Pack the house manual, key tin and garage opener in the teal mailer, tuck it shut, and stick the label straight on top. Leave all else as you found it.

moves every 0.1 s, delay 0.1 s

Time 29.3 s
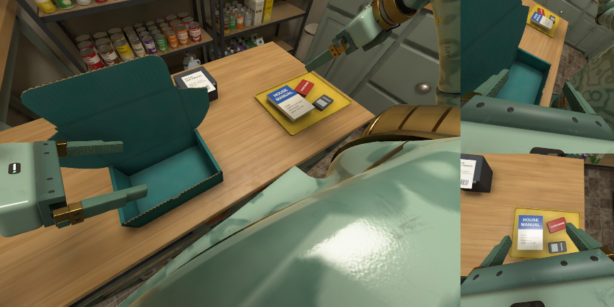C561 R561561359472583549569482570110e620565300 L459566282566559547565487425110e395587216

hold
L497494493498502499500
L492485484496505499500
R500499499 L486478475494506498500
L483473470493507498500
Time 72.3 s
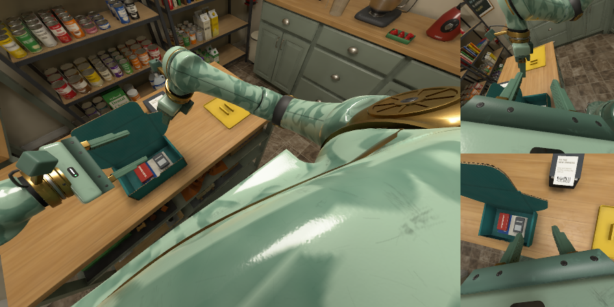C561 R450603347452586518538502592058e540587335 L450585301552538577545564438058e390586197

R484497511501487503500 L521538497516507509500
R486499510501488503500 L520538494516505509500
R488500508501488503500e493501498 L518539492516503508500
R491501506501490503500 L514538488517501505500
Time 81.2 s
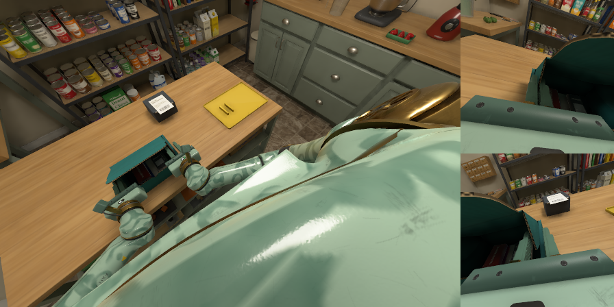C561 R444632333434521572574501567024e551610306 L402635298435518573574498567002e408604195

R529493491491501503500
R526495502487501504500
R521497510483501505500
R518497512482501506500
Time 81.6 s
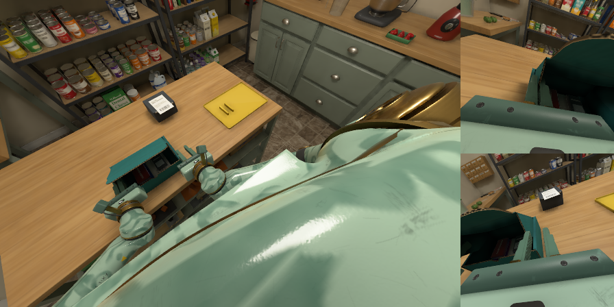C561 R458629329433529569574516565024e566608306 L402635298435518573574498567002e408604195

R516495510483502506506
R511490505483502505500
R506486500482501505500
R502484496482501506500
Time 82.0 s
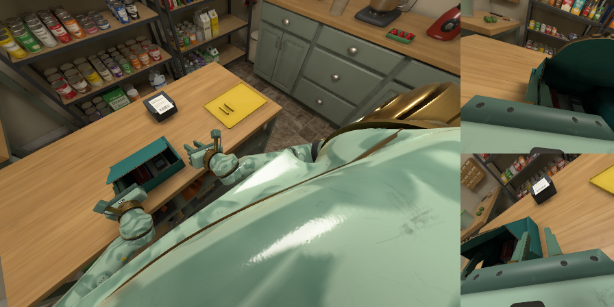C561 R463627332432539562573536557030e572605309 L402635298435518573574498567002e408604195

R500482494483501506500
R499481494483501505500
R499481494482501505500
R500481494482501506500
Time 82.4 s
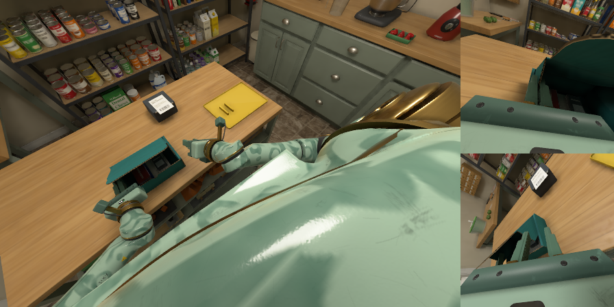C561 R464619330429548551570557544030e574603311 L402635298435518573574498567002e408604195

R500481494483501506500
R499481494483501505500
R498481493482501505500
R494484489482501506500
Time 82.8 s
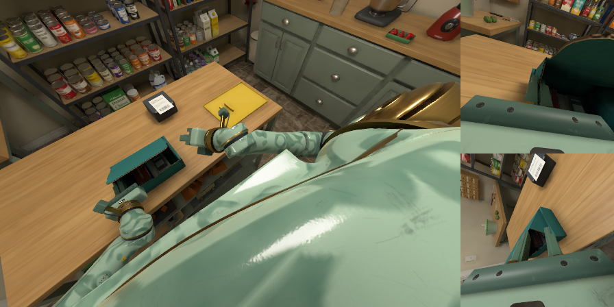C561 R464610327425555536564573523030e574601315 L402635298435518573574498567002e408604195

R490487485483501506500
R483491479483501505500
R476494474483501505500
R469498468482501506500
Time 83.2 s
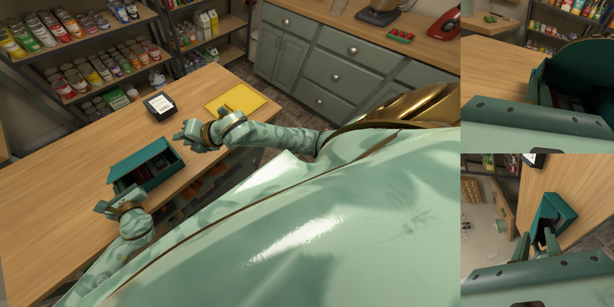C561 R459605319420556523557582501030e566605313 L402635298435518573574498567002e408604195

R466500465482501506500
R466501464483501505500
R466501464483501505500
R466500464483501506500
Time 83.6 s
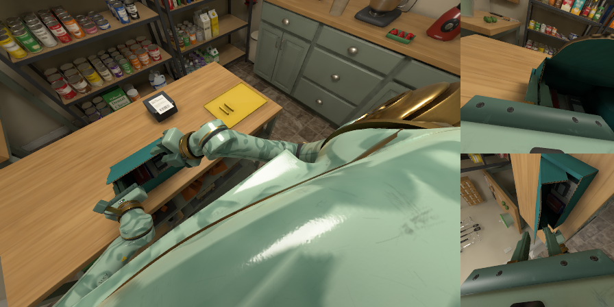C561 R446605306416554511551584480030e555610306 L402635298435518573574498567002e408604195

R467500465483501506500e474509470
R472500471486501505500e479507474
R479500478489500504500e485504482
R489501488494500502500e493502491
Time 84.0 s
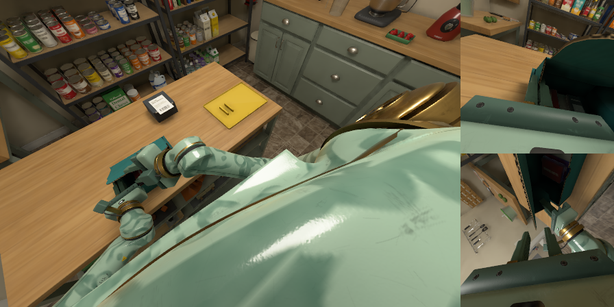C561 R432605292412548500543580459030e543614295 L402635298435518573574498567002e408604195

R497500497
hold
hold
R493504507500501500500
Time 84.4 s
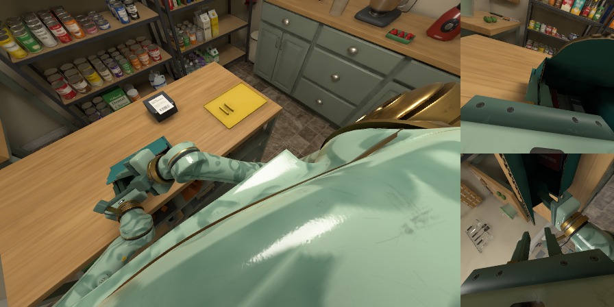C561 R429606289411546497542578454030e541615292 L402635298435518573574498567002e408604195

R487509513501502500500
R485512515
R486513515
R488513514
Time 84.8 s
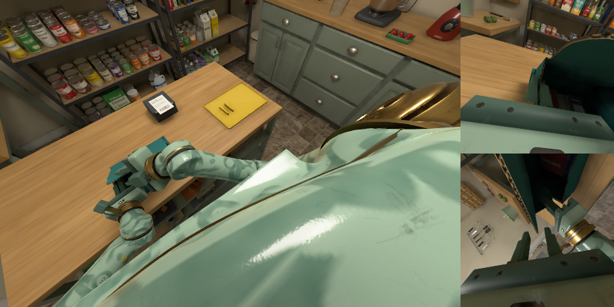C561 R425609293411546499541579454030e539614294 L402635298435518573574498567002e408604195

R490511511
R494507506
hold
R500500500
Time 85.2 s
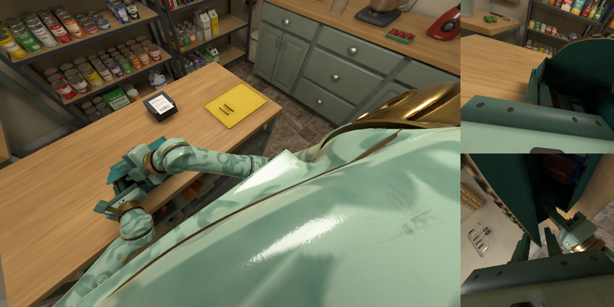C561 R420613298411546499541579454030e537613298 L402635298435518573574498567002e408604195

R500499500500500500470
hold
hold
hold
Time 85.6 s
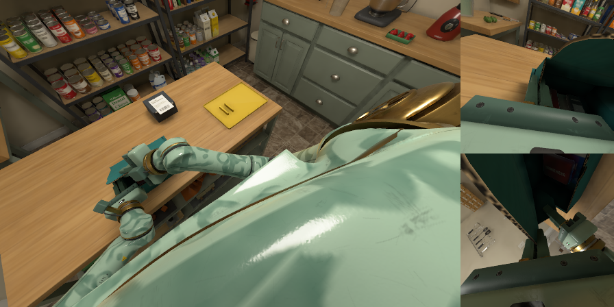C561 R420613298411546499541579454003e537613298 L402635298435518573574498567002e408604195

R500500500500500500500
hold
hold
L499504499498499498522
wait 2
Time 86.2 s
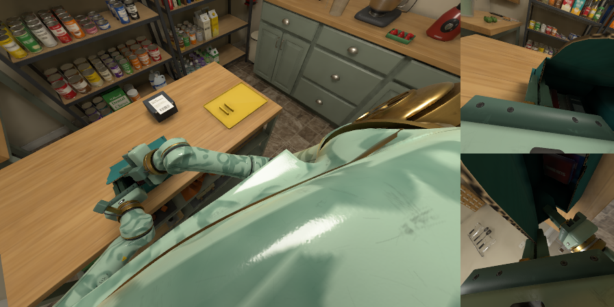C561 R421613298411545499540579454002e537613297 L402636298434519573574498567023e408604195

hold
L505498493499500500500
L515495480e500498486
R500501499502500501500 L511493468
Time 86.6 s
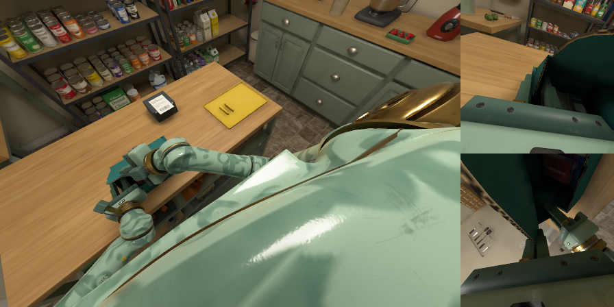C561 R421613298411545499540579454002e538613297 L404635296434521572574499567024e409603192

R500502499505500503500 L496493461
R500503498507500505500 L483495464
R501503498508500506500 L477496472
R501503499509500507500 L476497484500499497500
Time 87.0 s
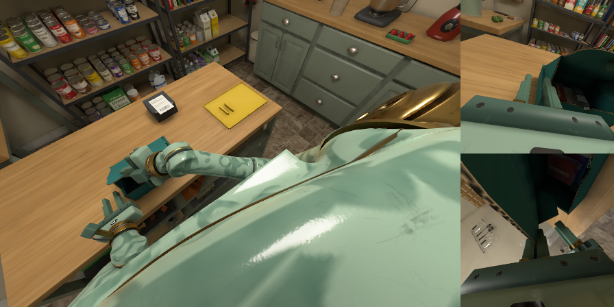C561 R421614298409541502536583458002e540613296 L403633282434521572574499567024e405598182

R501503499510500508500 L478496498500497492500
R500503499510500508500 L478495509501497487500
R500503500510500508500 L475495515502497484500
R500503500510500509500 L473494520503497483500
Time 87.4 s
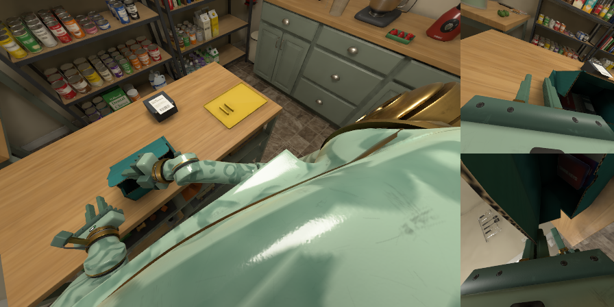C561 R421615297405529507526592470002e544615293 L392631280435528571571490569024e399592178

R501503500510500509500 L473495523504499483500
R500502500510500509500 L476496526506500483500
R500502501510500509500 L480496529508502483500
R500502501510500509500 L484498530509503484500
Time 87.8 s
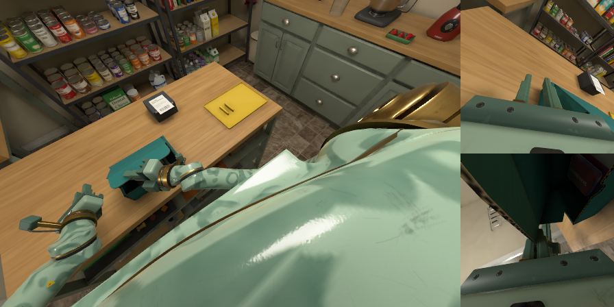C561 R421617297402514510513598486002e547616289 L379630291444540572563465569024e393587185

R500503500510500509500 L486499531510504485500
R500503500510500509500 L489500530510506485500
R500502500510500509500 L492500529510507486500
R500502501510501510500 L495501527510508486500
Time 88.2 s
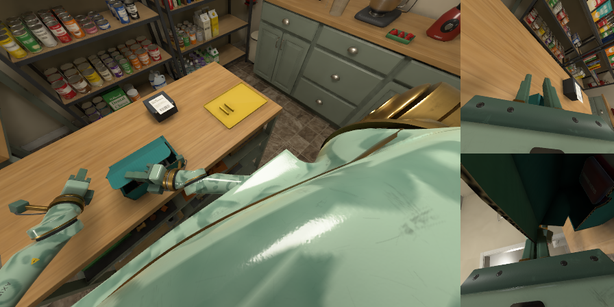C561 R421618297401502511501600499002e548617285 L374630303456541580557444560024e391587190

R499503501510501510500 L497501526509509486500
R499503501510500509500 L499501524509510487500
R500502501509500509500 L500502522509511488500
R500502502509500509500 L502503520508512488540
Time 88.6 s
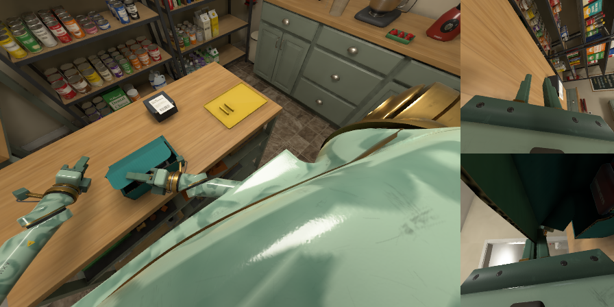C561 R420620298402485510487598516002e544617278 L372631316478535591549423541024e391587199

R499503502509500509500 L504504519508513489540
R498502502509501509500 L507505516507514491540
R499502502508501509500 L509506514507515493523
R499501501507500507500e489498505 L511506511506516494500
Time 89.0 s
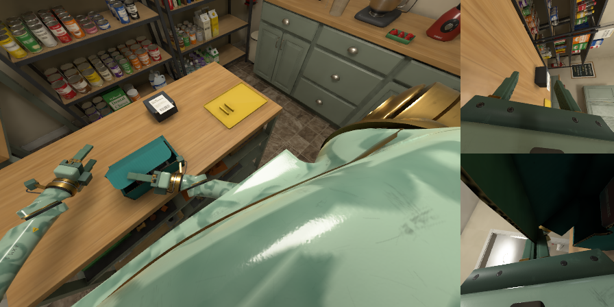C561 R420621298404473507476593528002e540617277 L374632324499527596543413525072e391588206

R500501501506500506500 L515507508505517496500
R500500501504500505500 L517507505503518499500
L518506502501518501500
L518505500498518503500
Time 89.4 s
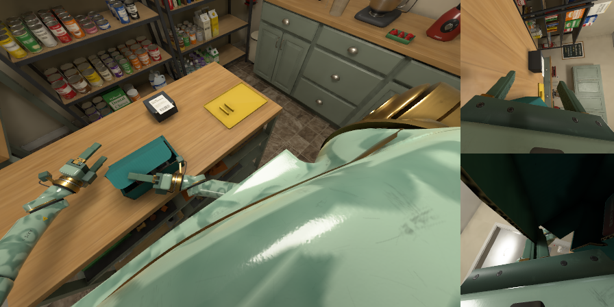C561 R419622299406465505469588536002e536616278 L381636327528519594542409506086e394588222

L519505498496518505500
L518504497494517505500
L516503496493516506500
L514502496493514506500
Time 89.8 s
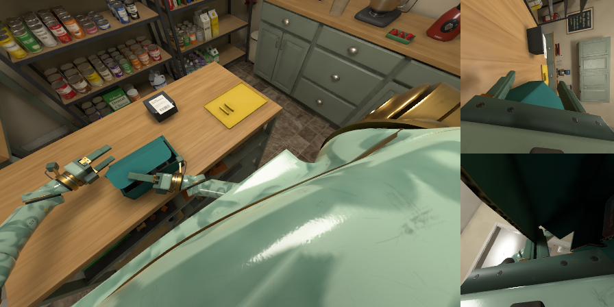C561 R419622299406465505469588536002e536616278 L387638327548526584547412501086e394584229

L511502496493511504500
L508501497495507503500
hold
hold
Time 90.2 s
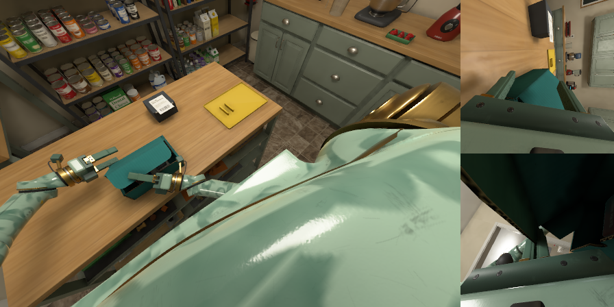C561 R419622299406465505469588536002e536616278 L392639325558537572553415500086e394580233

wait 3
R501498500 L501499500
hold
L501499499
hold
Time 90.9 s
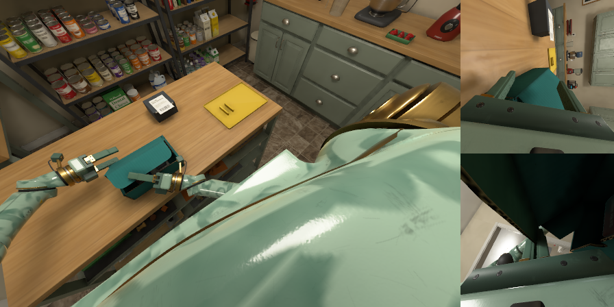C561 R420622299406465505469588536002e537616278 L392639325559537572554416500086e393580233

hold
R499496502 L500504495500501500500
R496493504 L500507491
R493489508501500501500 L502506491
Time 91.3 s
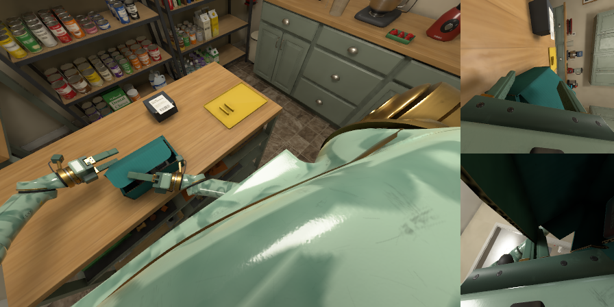C561 R419621300406465505469588536002e536616279 L392640323559538571554416500086e393581232

R491486510 L504503493
R492488510 L503501495
R495494507 L502500498
R497501504499501501500
